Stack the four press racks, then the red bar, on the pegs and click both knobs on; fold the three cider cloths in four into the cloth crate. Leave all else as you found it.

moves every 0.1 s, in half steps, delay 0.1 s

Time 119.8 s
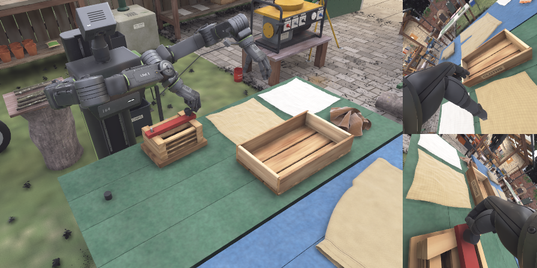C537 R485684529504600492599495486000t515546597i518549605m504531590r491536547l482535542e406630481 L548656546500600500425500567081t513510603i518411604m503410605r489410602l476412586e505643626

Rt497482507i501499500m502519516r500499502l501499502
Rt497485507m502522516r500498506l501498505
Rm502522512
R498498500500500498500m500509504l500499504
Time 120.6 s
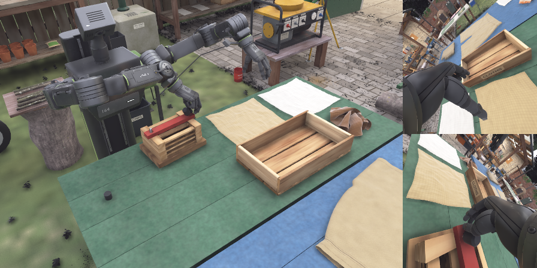C537 R484685529504600492599495486004t513532604i520548605m506549605r491534553l482533548e407630481 L548656546500600500425500567081t513510603i518411604m503410605r489410602l476412586e505643626

Rt499498501r500500501l500500501
R498498500
R500496500t499497500l501500501
R502494500r500499501
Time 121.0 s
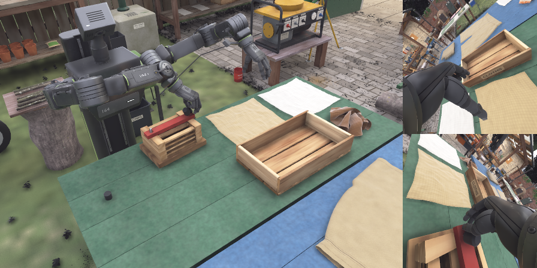C537 R485685529504600492599495486004t513531605i520548605m506548605r491534555l482533549e407630481 L548656546500600500425500567081t513510603i518411604m503410605r489410602l476412586e505643626

R504490500t499498500
R504486500
R504482500t500501500
R504474500
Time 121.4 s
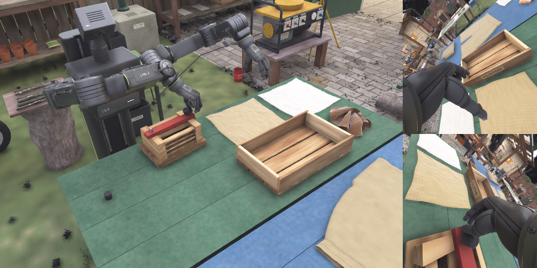C537 R486683529504600492599495486007t512529605i520548605m506548605r491533556l482533550e407630482 L548656546500600500425500567081t513510603i518411604m503410605r489410602l476412586e505643626

R504468498t500502500
R504464498
R502464496t500497500i500504500m500503500
R500466492504500502500
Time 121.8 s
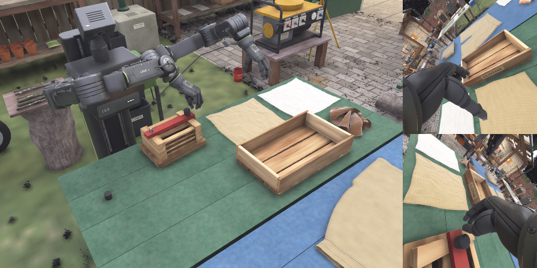C537 R487678529504600492599495486005t512531605i520548605m506548605r491533556l482533550e407628483 L548656546500600500425500567081t513510603i518411604m503410605r489410602l476412586e505643626

R497468488506500502500m500503500
R493470484508500504500t500495500i500505500m500505500
R489472479508500504500i500503500m500504500
R487476477508500504500t500494500i500505500m500506500
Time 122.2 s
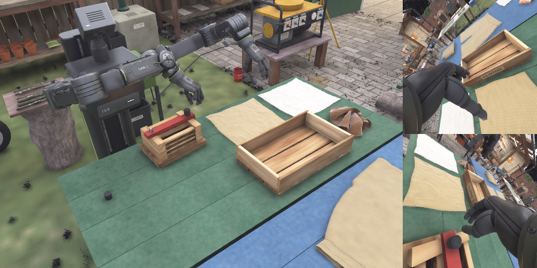C537 R487673527502600496599497485015t512526605i520553605m506553605r491533556l482533550e405628481 L548656546500600500425500567081t513510603i518411604m503410605r489410602l476412586e505643626

R485480479506500502500t500497500i500503500m500503500
R487486483506500502500t500496500i500504500m500504500
R491488488
hold
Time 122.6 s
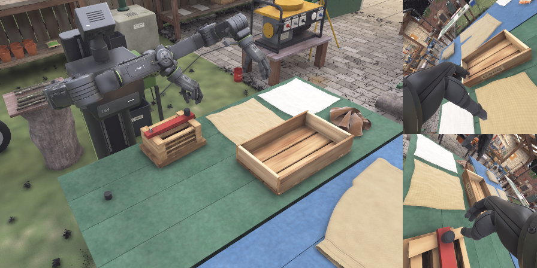C537 R485669523500600500599500485024t512521605i520558605m506558605r491533556l482533550e402628478 L548656546500600500425500567081t513510603i518411604m503410605r489410602l476412586e505643626

hold
hold
R482500489500502500500t501499500i500501500
R467500478t501497500i500503500m500502500e473494479
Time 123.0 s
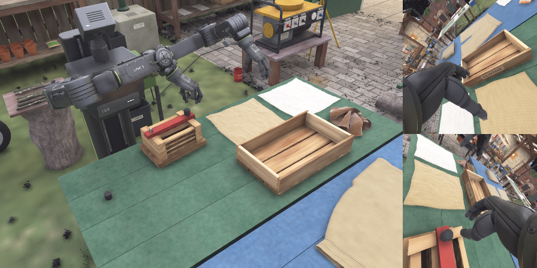C537 R484669522500600500599500485027t512520605i520559605m506559605r491533556l482533550e401628477 L548656546500600500425500567081t513510603i518411604m503410605r489410602l476412586e505643626

R446500463500504500500e454492466
R434500453500506500500m500502500e442494459
R426500446500508500500t500498500i500502500m500502500e432498455
R424500446500508500500t500497500i500502500m500503500e428498457
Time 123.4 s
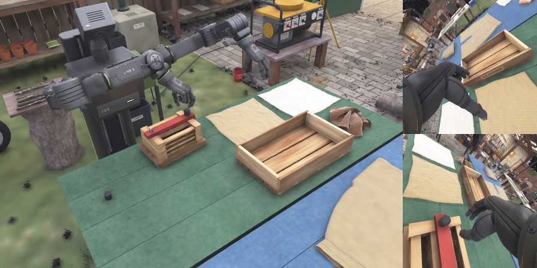C537 R474669515501600500598499482032t513517605i520562605m506561605r491533556l482533550e392627470 L548656546500600500425500567081t513510603i518411604m503410605r489410602l476412586e505643626

R422500446500508502500i500503500e420484464
R422500446500506502500m500502500e415480470
R422500446500508502500t500497500i500503500m499503500e413488470
R424500446e417500472
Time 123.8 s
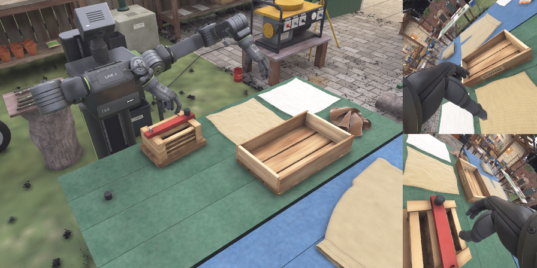C537 R461669505501600500598500478037t513515605i520565605m506564605r491533556l482533550e377624464 L548656546500600500425500567081t513510603i518411604m503410605r489410602l476412586e505643626

R430500451500506500500t500497500i500502500m500503500
R438500457500506500500i500502500m500502500
R451500468t500498500
R463500476500504502500
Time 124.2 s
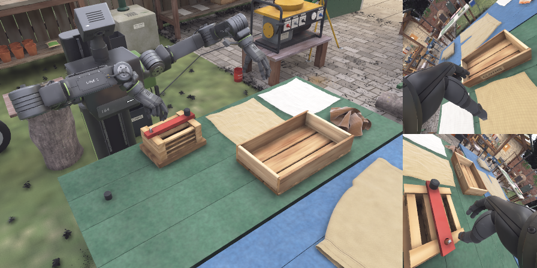C537 R451670498501600500597499474043t513512605i520567605m505567605r491533556l482533550e365626460 L547656546500600500425500567081t513510603i518411604m503410605r489410602l476412586e505643626

R479500487
hold
hold
R496498500
hold
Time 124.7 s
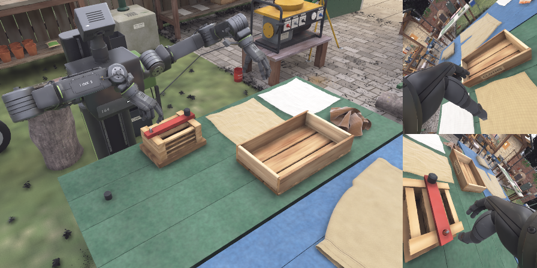C537 R448670496500600500596500474044t513511605i520567605m505567605r491533556l482533550e362627460 L548656546500600500425500567081t513510603i518411604m503410605r489410602l476412586e505643626

hold
R485500481
R470502461
R453504436500502500500
R440508419500504500500
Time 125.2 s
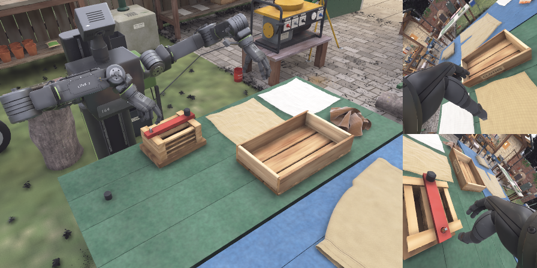C537 R446670492500600500596500473044t513511605i520567605m505567605r491533556l482533550e356629458 L548656546500600500425500567081t513510603i518411604m503410605r489410602l476412586e505643626

R434514411e406536492
R434520411498504500500
R436524417
R438526421500504500500
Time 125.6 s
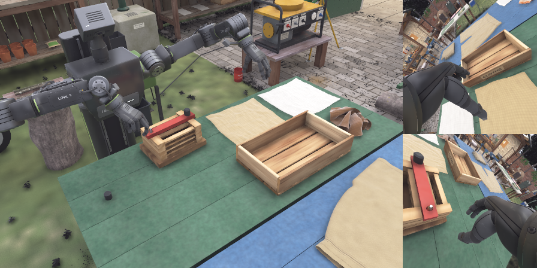C537 R435673477500600500596500471044t513511605i520567605m505567605r491533556l482533550e339636457 L547656546500600500425500567081t513510603i518411604m503410605r489410602l476412586e505643626

R439530427500504500500
R441534431
R443538437
R447540441498502502500
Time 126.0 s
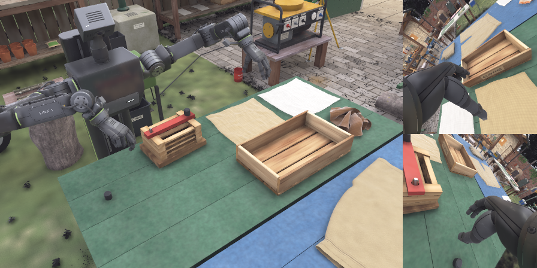C537 R425678464501600501595500470044t513511605i520567605m505567605r491533556l482533550e327644458 L547656546500600500425500567081t513510603i518411604m503410605r489410602l476412586e505643626

R448548447e449530516
R450558450e449528518
R452574454500502500500
R456582458
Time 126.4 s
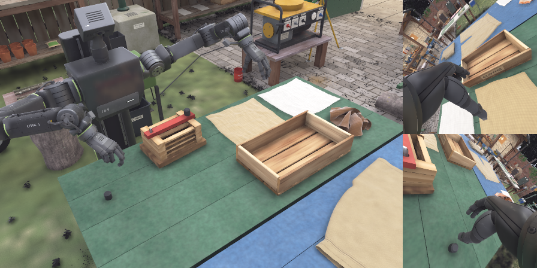C537 R416687454500600500595500469044t513511605i520567605m505567605r491533556l482533550e318649461 L547656546500600500425500567081t513510603i518411604m503410605r489410602l476412586e505643626

R462582464
R467576472
R473562481
R481548487
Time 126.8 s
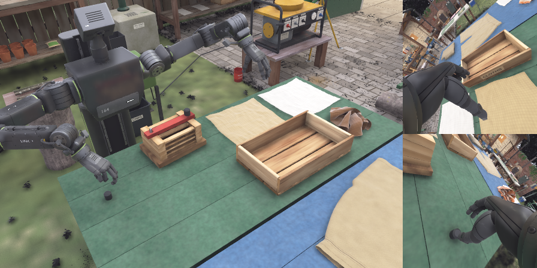C537 R410701448500600500595500468044t513511605i520567605m505567605r491533556l482533550e313655464 L547656546500600500425500567081t513510603i518411604m503410605r489410602l476412586e505643626

R488528493
hold
hold
hold
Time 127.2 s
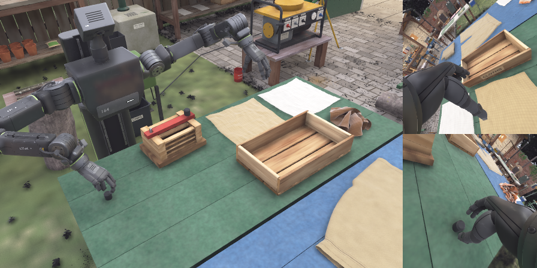C537 R408706447500600500595500468044t513511605i520567605m505567605r491533556l482533550e312656464 L547656546500600500425500567081t513510603i518411604m503410605r489410602l476412586e505643626

hold
hold
R500498502
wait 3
R500506502
R500514502
R498524502
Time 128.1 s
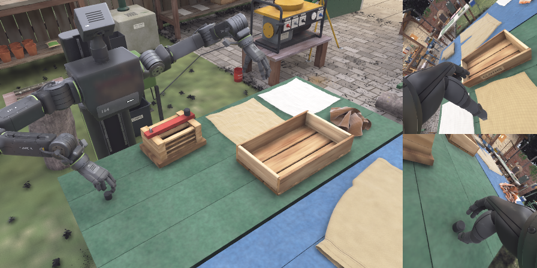C537 R409706447500600500595500468044t513511605i520567605m505567605r491533556l482533550e312656464 L547656546500600500425500567081t513510603i518411604m503410605r489410602l476412586e505643626

R498528502
R498528502
R500526500
R500520502
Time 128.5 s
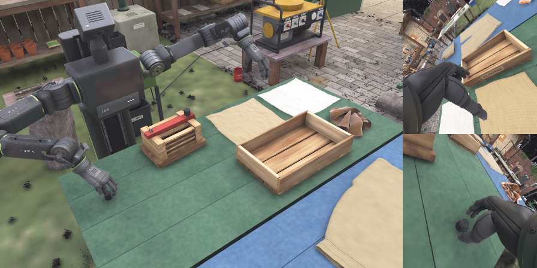C537 R409711447500600500595500468044t513511605i520567605m505567605r491533556l482533550e313658464 L547656546500600500425500567081t513510603i518411604m503410605r489410602l476412586e505643626

R500514500
R498510502
hold
hold
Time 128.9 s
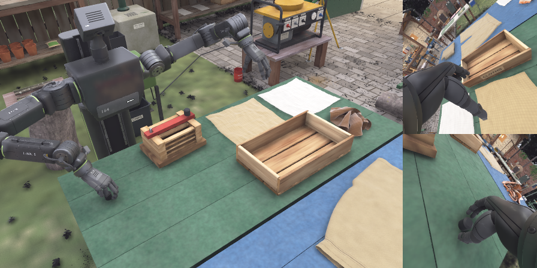C537 R409714447500600500595500468044t513511605i520567605m505567605r491533556l482533550e313658463 L547656546500600500425500567081t513510603i518411604m503410605r489410602l476412586e505643626

R498500500
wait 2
Rt500506500i500495500m500495500
Rt500512500i500489500m500489500
Rt500512500i500488500m500488500
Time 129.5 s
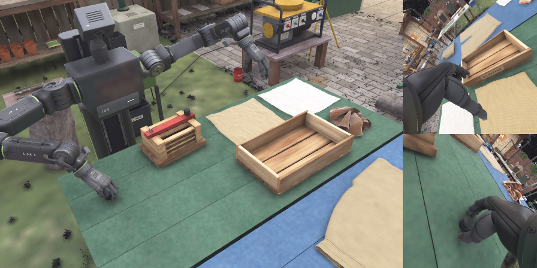C537 R409714447500600500595500468039t513513605i520565605m505565605r491533556l482533550e313658463 L547656546500600500425500567081t513510603i518411604m503410605r489410602l476412586e505643626

Rt500512500i500488500m500488500
Rt500503499i500499500m500498499
Rt501506498i499499500m500498499r500501498l500500499
Rt501510497i499498499m500497498r500500497l500500498
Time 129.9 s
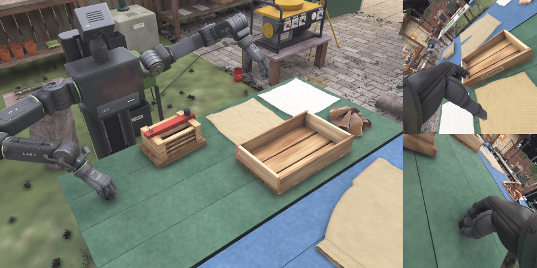C537 R409714447500600500595500468022t512522605i520556605m505556605r491533556l482533550e313658463 L547656546500600500425500567081t513510603i518411604m503410605r489410602l476412586e505643626

Ri499496499
Ri499494498m500494498r500500498l501500498
Rr500500498l501500498
Rt500509498r500500498
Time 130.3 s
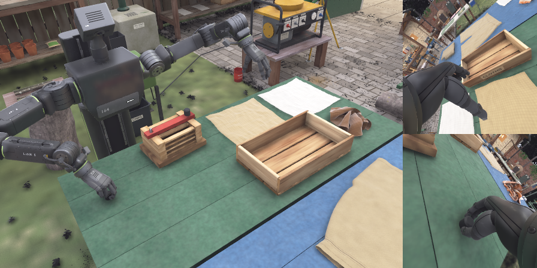C537 R409714447500600500595500468020t513524604i520556605m505556605r492534553l482533548e313658463 L547656546500600500425500567081t513510603i518411604m503410605r489410602l476412586e505643626

Rr500500498l500500498
hold
Rr500500498l500500498
hold
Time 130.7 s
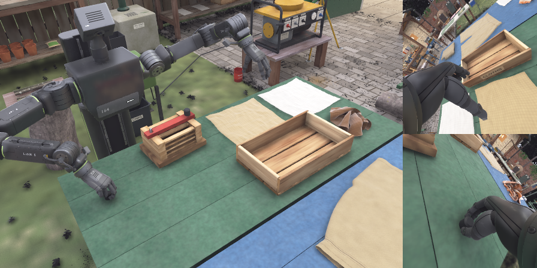C537 R409714447500600500595500468020t512523604i520556605m505555605r492533550l482533545e313658463 L547656546500600500425500567081t513510603i518411604m503410605r489410602l476412586e505643626

hold
Rr500501498l500501499
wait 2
R498490502
R498480502
R498464502
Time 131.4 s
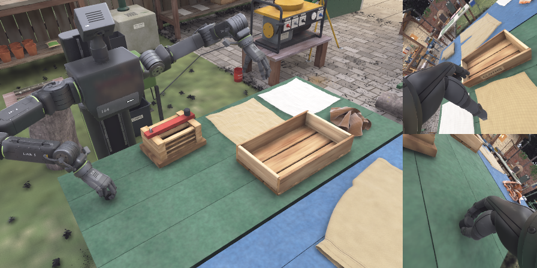C537 R409713447500600500595500468020t512523604i520556605m505555605r492534548l482534544e313658464 L547656546500600500425500567081t513510603i518411604m503410605r489410602l476412586e505643626

R500454502r500501499l500501499
R500444502
R502440504
R507432512e504476498
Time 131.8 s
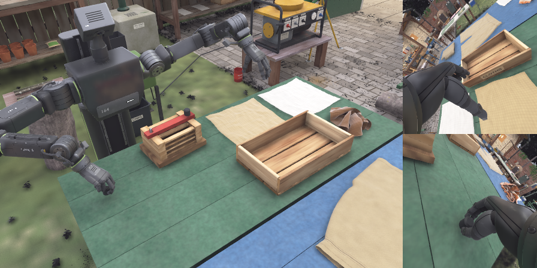C537 R409706447500600500595500468020t512523604i520556605m505555605r492535547l482535543e312656464 L547656546500600500425500567081t513510603i518411604m503410605r489410602l476412586e505643626

R515426521e510470494
R522420533
R528418541
R534422548
